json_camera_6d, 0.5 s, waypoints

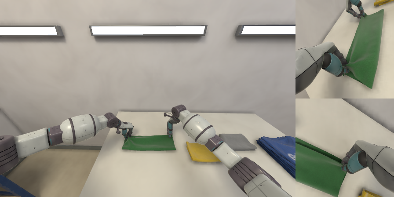R 187 310 842, -10 99 0, 2 0 100, 0, tips 21 48 154, 30 64 155, 5 61 155. L -167 317 833, -5 89 46, -72 29 -63, 0, tips 23 -43 154, 30 -64 155, 6 -59 154. Base. Head 0 30. Camera 1524, 0 -87 -50
{"right": {"position": [0.187, 0.310, 0.842], "rotation": [-0.995, -0.102, 0.016, 0.016, 0.001, 1.000], "gripper": 0.000, "thumb": [0.021, 0.048, 0.154], "index": [0.030, 0.064, 0.155], "middle": [0.005, 0.061, 0.155]}, "left": {"position": [-0.167, 0.317, 0.833], "rotation": [0.694, 0.364, -0.622, -0.719, 0.288, -0.633], "gripper": 0.000, "thumb": [0.023, -0.043, 0.154], "index": [0.030, -0.064, 0.155], "middle": [0.006, -0.059, 0.154]}, "base": [0.000, 0.000, 0.000], "head": [0.001, 0.522]}

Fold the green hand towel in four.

{"right": {"position": [0.189, 0.309, 0.842], "rotation": [-0.995, -0.100, 0.016, 0.016, 0.001, 1.000], "gripper": 0.027, "thumb": [0.021, 0.033, 0.153], "index": [0.030, 0.083, 0.154], "middle": [0.006, 0.081, 0.154]}, "left": {"position": [-0.169, 0.317, 0.833], "rotation": [0.691, 0.362, -0.625, -0.721, 0.289, -0.630], "gripper": 0.042, "thumb": [0.021, -0.026, 0.153], "index": [0.030, -0.091, 0.153], "middle": [0.006, -0.090, 0.153]}, "base": [0.000, 0.000, 0.000], "head": [0.001, 0.524]}
